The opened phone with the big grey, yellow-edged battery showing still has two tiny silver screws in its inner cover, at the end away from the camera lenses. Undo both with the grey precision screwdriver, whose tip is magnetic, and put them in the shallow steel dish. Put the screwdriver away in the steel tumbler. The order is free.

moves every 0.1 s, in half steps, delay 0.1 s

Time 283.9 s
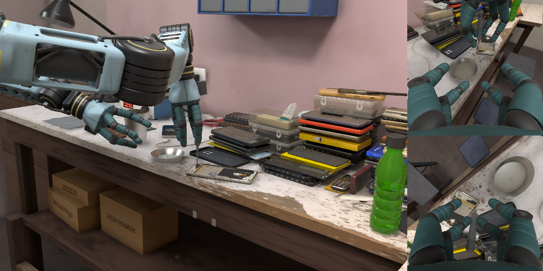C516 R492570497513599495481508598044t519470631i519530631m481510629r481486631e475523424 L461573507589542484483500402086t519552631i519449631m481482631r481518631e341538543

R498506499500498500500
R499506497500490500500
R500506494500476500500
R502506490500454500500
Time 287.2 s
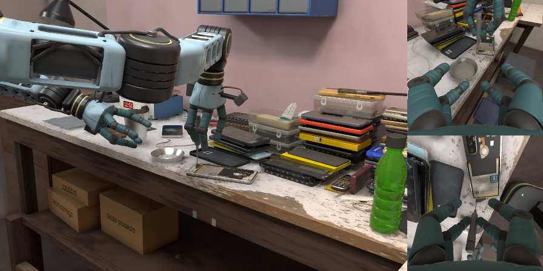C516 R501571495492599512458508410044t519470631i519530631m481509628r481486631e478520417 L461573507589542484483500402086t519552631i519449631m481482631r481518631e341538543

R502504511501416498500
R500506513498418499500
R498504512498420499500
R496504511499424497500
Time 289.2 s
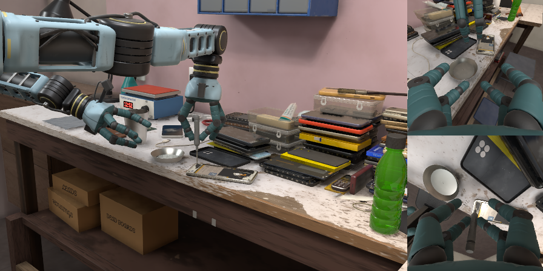C516 R498571502491599489599508490044t519470631i519530631m481509628r481486631e466515441 L461573507589542484483500402086t519552631i519449631m481482631r481518631e341538543

R488504498500436500500
R488504498500436500500
R487504495500434500500
R488504493502434501500
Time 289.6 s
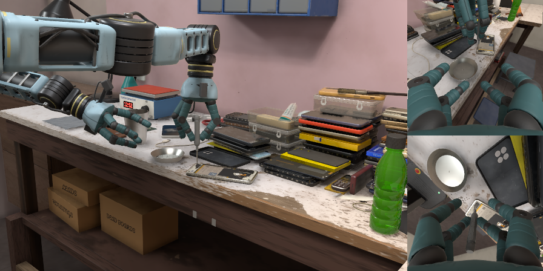C516 R496571502496599486597508524044t519470631i519530631m481509628r481486631e467515440 L461573507589542484483500402086t519552631i519449631m481482631r481518631e341538543

R488504493502432501500
R488504491502432501500
R488504491500430500500
R488504491500428500500
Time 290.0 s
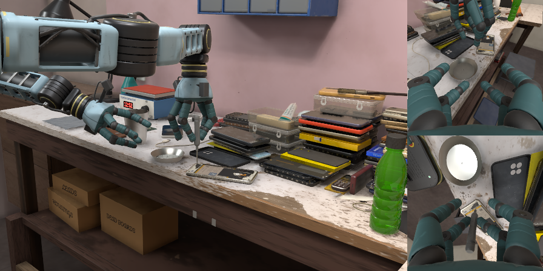C516 R495571502500599486585507553044t519470631i519530631m481509628r481486631e469515437 L461573507589542484482500402086t519552631i519449631m481482631r481518631e341538543

R489504490500426500500
R490504488499424502500
R492504487499426502500
R493504489499438502500
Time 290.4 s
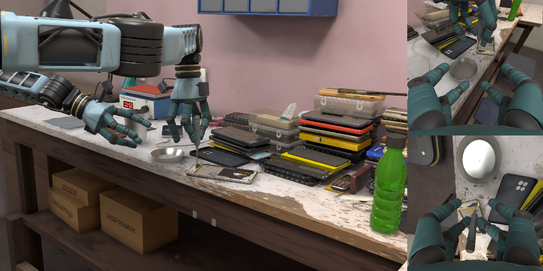C516 R493571500507599487555507583044t519470631i519530631m481509628r481486631e472515433 L461573507589542484482500402086t519552631i519449631m481482631r481518631e341538543

R496504492500454500500
hold
hold
R497504497501494503500
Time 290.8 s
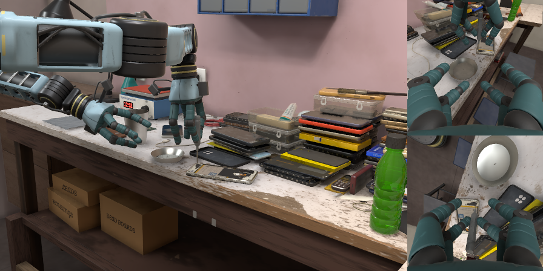C516 R493571499510599489529507595044t519470631i519530631m481509628r481486631e473515430 L461573507589542484482500402086t519552631i519449631m481482631r481518631e341538543

hold
hold
hold
R501498498
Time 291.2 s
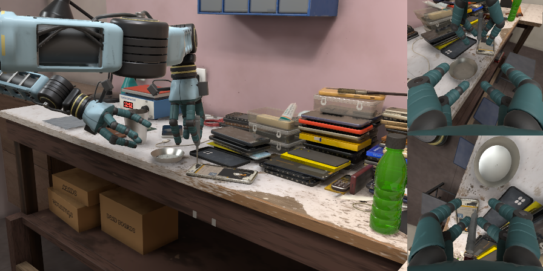C516 R493571499510599490527507596044t519470631i519530631m481509628r481486631e474515429 L461573507589542484483500402086t519552631i519449631m481482631r481518631e341538543

R501492498
R501488498
R498486499500504500500
R499486502500524500500
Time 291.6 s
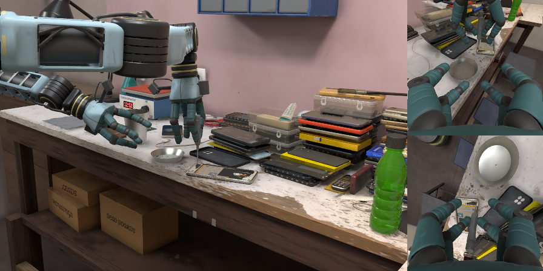C516 R493570499509599490527507596044t519470631i519530631m481510629r481486631e474514429 L461573507589542484483500402086t519552631i519449631m481482631r481518631e341538543

R502490507500550500500
R509494512500586500500
R514496516500618500500
R516498514500640500500
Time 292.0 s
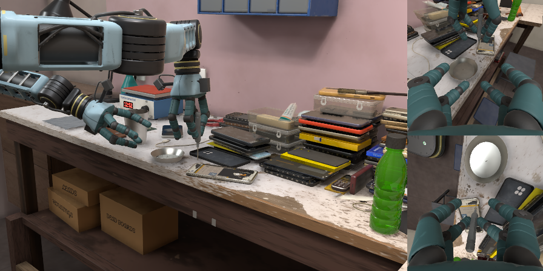C516 R493568500507599488546507588044t519470631i519530631m481510629r481486631e472514432 L461573507589542484483500402086t519552631i519449631m481482631r481518631e341538543

R519498513500650500500
R521500507500652500500
R523500502500652500500
R523500495500654500500
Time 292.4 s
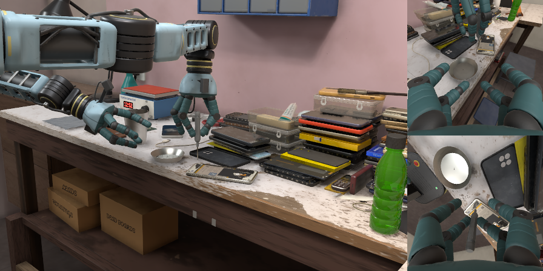C516 R497568503494599487597508521044t519470631i519530631m481510629r481486631e467514440 L461573507589542484483500402086t519552631i519449631m481482631r481518631e341538543

R522500491498654499500
R520500486498654499500
R517500483499654497500
R512500479501654498500
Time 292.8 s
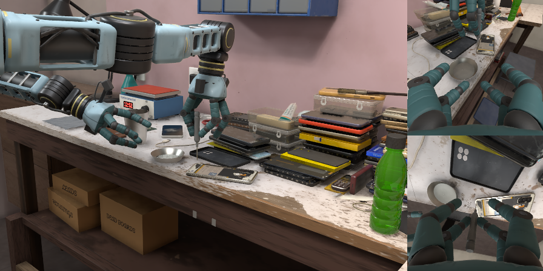C516 R500568502487599493587508451044t519470631i519530631m481510629r481486631e467514440 L461573507589542484483500402086t519552631i519449631m481482631r481518631e341538543

R507498475500654500500
R503498474502654501500
R497498473502654501500
R492500476502654501500
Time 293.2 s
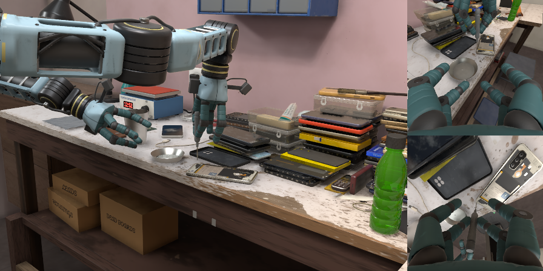C516 R502568499488599506513508401044t519470631i519530631m481510629r481486631e474516428 L461573507589542484482500402086t519552631i519449631m481482631r481518631e341538543

R485500477501654503500
R481498481501654503500
R476500483501654503500
R474498489501656503500
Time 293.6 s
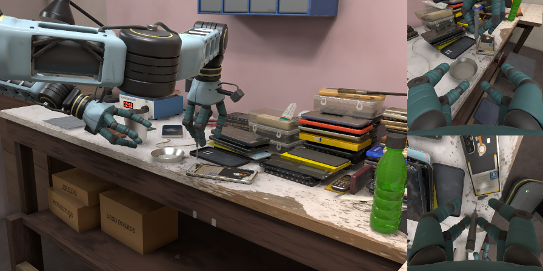C516 R500569496496599514436509423044t519470631i519530631m481510629r481486631e479518416 L461573507589542484482500402086t519552631i519449631m481482631r481518631e341538543

R472500494501656503500
R470500500501656503500
R471500504499654502500
R471498511499654502500
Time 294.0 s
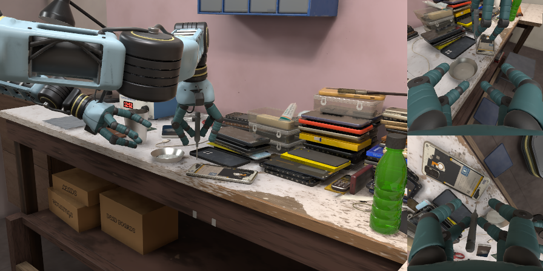C516 R497569495508599513400508496044t519470631i519530631m481510629r481486631e479519412 L461573507589542484482500402086t519552631i519449631m481482631r481518631e341538543

R474498514499654502500
R478498520500654500500
R484500522500652500500
R486500521500632500500
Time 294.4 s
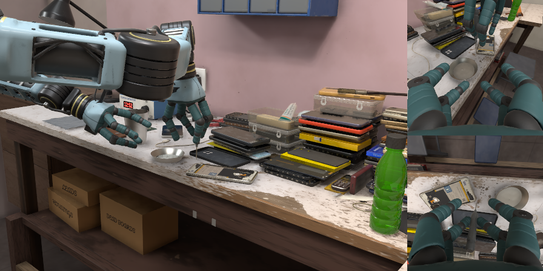C516 R493569497514599503429508570044t519470631i519530631m481510629r481486631e478520418 L461573507589542484483500402086t519552631i519449631m481482631r481518631e341538543

R491500518501606498500
R494500511501568498500
hold
hold
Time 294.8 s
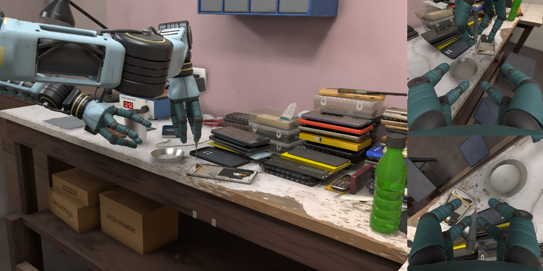C516 R492569500514599495477508597044t519470631i519530631m481510629r481486631e475520426 L461573507589542484483500402086t519552631i519449631m481482631r481518631e341538543

R498500499
hold
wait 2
R499498491
R502498484
